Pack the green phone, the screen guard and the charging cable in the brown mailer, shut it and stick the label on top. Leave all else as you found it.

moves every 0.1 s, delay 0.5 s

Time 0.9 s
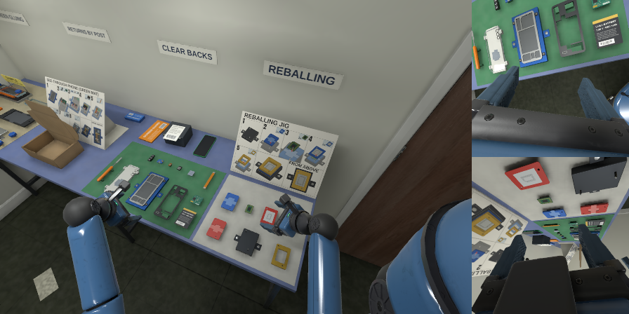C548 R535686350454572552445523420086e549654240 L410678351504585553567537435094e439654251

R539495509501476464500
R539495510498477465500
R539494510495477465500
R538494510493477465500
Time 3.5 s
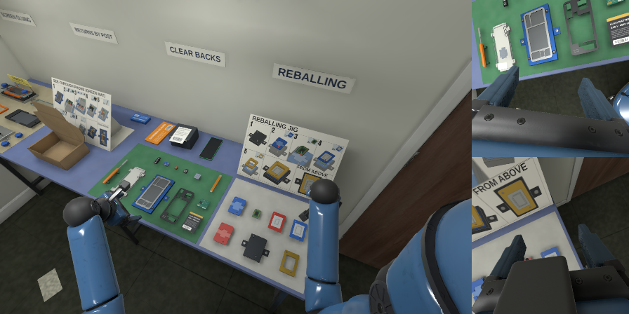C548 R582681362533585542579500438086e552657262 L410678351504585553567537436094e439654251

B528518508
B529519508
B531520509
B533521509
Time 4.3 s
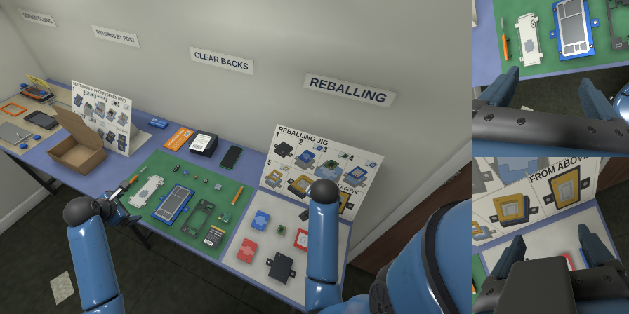C548 R582681362533585542579500438086e553657262 L410678351504585553567537435094e439654251

B537524511
B538525511
B539525511
B540526511
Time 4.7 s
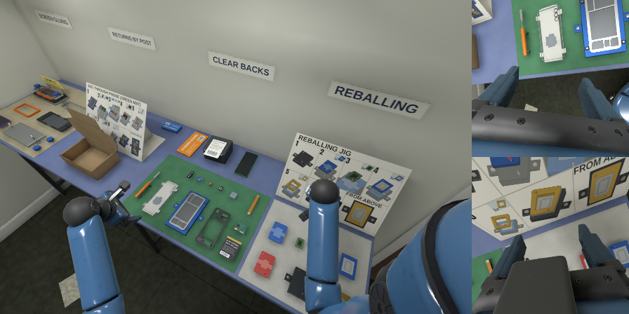C548 R582681362533585542579500438086e553657262 L410678351504585553567537435094e439654251

B540526511
B540526511
B540526511
B541526511
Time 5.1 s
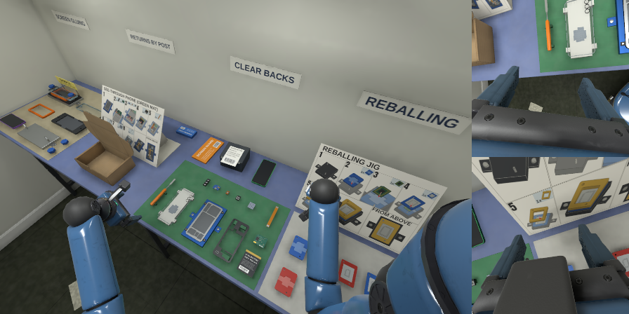C548 R582681362533585542579500438086e550657264 L410678351504585553567537435094e437654253

B541526511
B540526512
B539526512
B539525511
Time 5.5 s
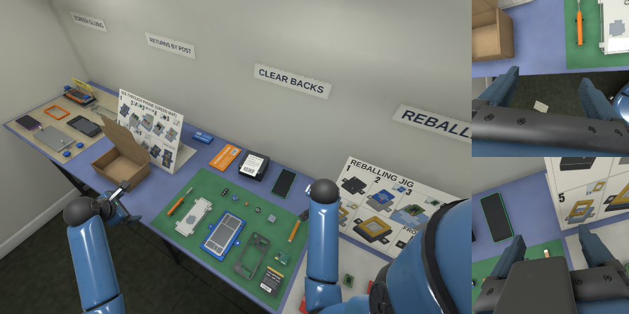C548 R583681362533585542579500438086e553657262 L410678351504585553567537435094e439654251

L500499499 B539524510
B538524510
B537524511
B536524511
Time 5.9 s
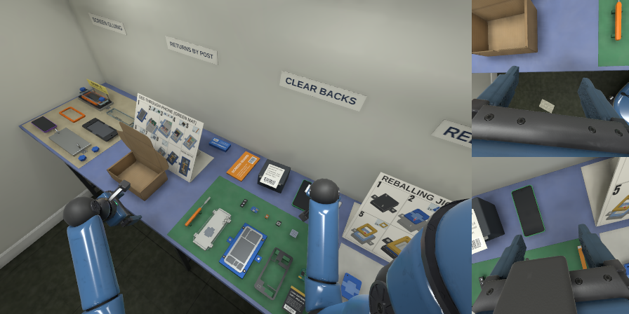C548 R582681362533585542579500438086e553657262 L410678351504585553567537435094e439654251

B535523510
B534522509
B533521509
B532520509
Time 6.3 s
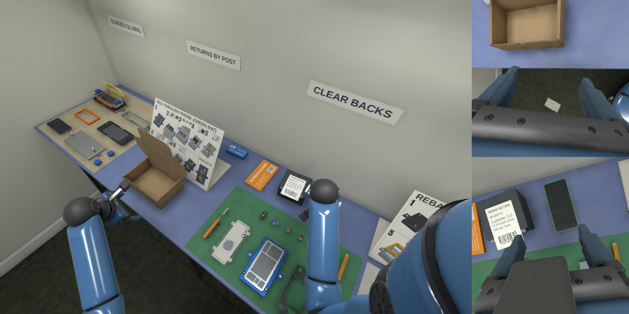C548 R583681362533585542579500438086e553657262 L410678351504585553567537435094e439654251

B530519508
B528518508
B527517508
B525516507
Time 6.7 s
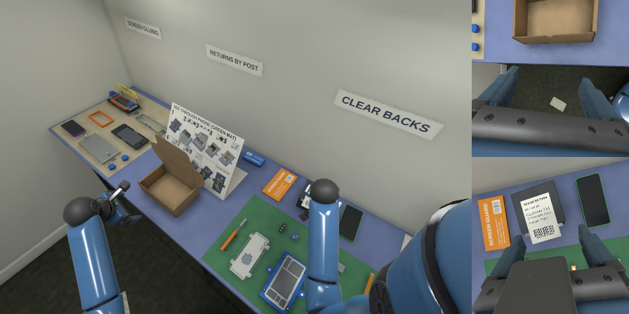C548 R583681362533585542579500438086e553657262 L410678351504585553567537435094e439654251

B523515506
B521514506
B520513506
B518511505
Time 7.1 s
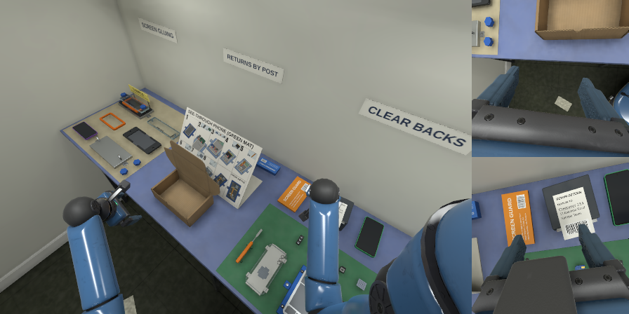C548 R583681362533585542579500438086e553656262 L410678351504585553567537435094e439654251

B516510504
B514509504
B512508503
B509506503
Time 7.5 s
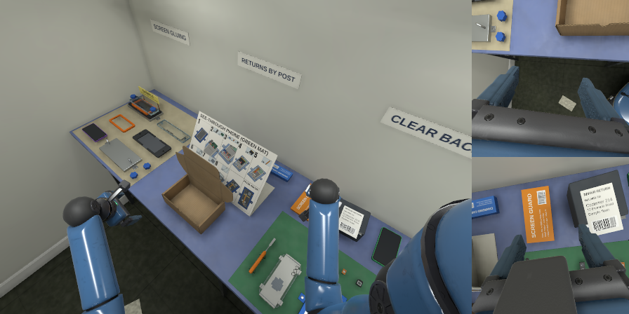C548 R583681362533585542579500438086e553657262 L410678351504585553567537435094e439654251

B507504502
B505503501
hold
hold
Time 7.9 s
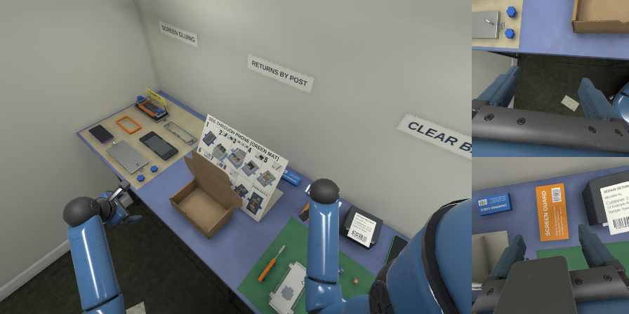C548 R583681362533585542579500438086e553656262 L410678351504585553567537435094e439654251

hold
hold
hold
hold
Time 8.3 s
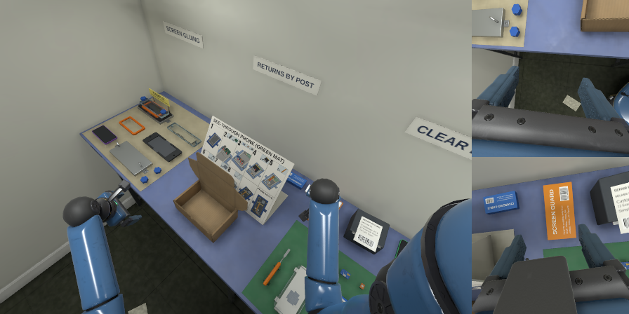C548 R583681362533585542579500438086e553657262 L410678351504585553567537435094e440654251

hold
R500504500e500504500 L500504500e500504500
R500511500e500511500 L500511500e500511500
R500519500e500518500 L500518500e500518500
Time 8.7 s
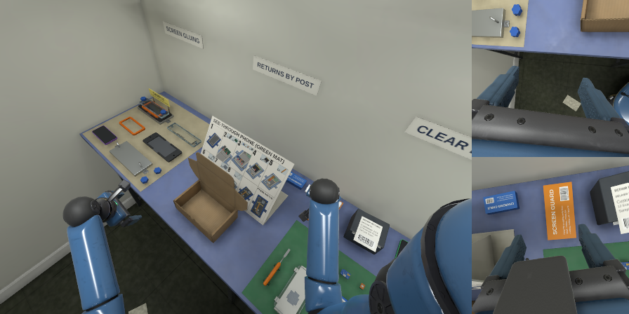C548 R582681362533585542579500438086e553657262 L410678351504585553567537436094e439654251

R500523500e500521499 L500523500e500521499
R500524500e500521499 L500524500e501521499
R500521500e500520500 L500521500e500520499
R500514499e500520501 L500515500e499519501
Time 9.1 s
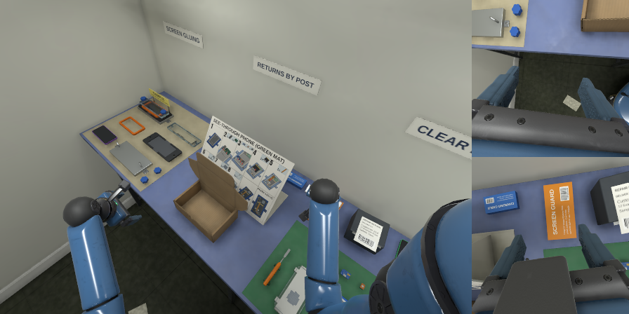C548 R583681362533585542579500438086e553657262 L410678351504585553567537435094e439654251

R500505499e500512502 Le499512502
R500500500
hold
hold
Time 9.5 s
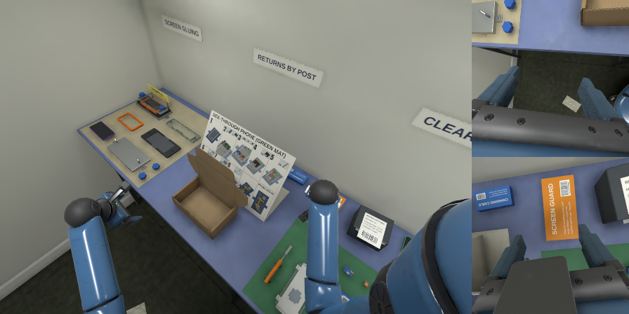C548 R582682362533585542579500438086e553657262 L410679351504585553567537436094e439654251

hold
R510498493
R521495484
R533493475
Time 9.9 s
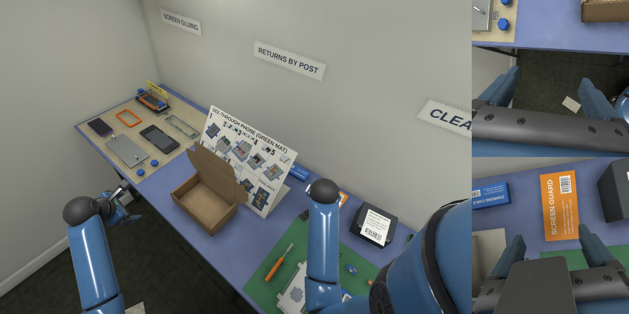C548 R583680362533585542579500438086e553657262 L410677351504585553567537436094e439654251

R542492469
R546492467
R547494466
R548495466
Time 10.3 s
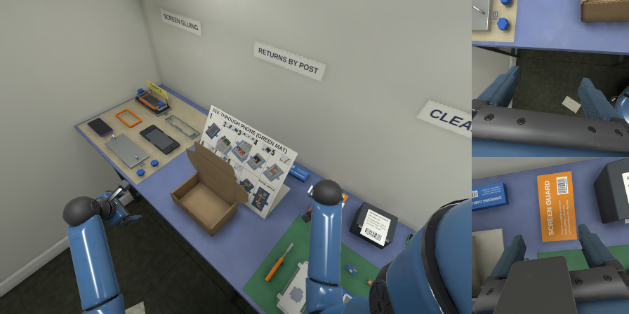C548 R587679358533585542579500438086e553657260 L410678351504585553567537435094e439654251

R548498466
R548501465
R548504464
R547508464
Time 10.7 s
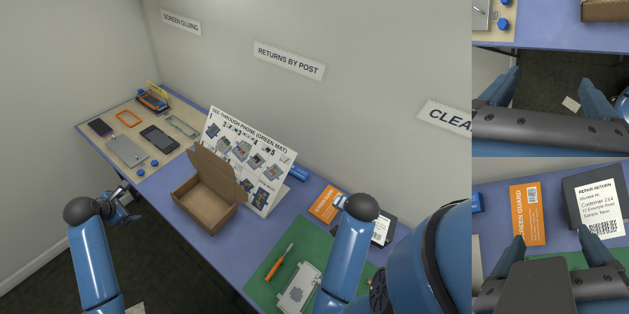C548 R607676345532585542579501439086e550656256 L410678351504585553567537435094e439654252

R545512465
R544519467
R543526471
R539533482
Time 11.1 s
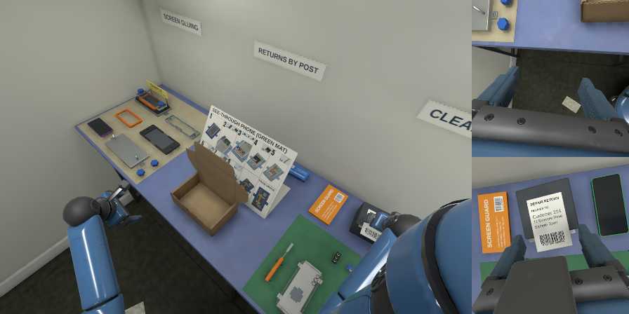C548 R625676331532585542579501439086e550656257 L410678351504585553567537435094e439654251

R534537493
R525533504
R515523511
R507512509
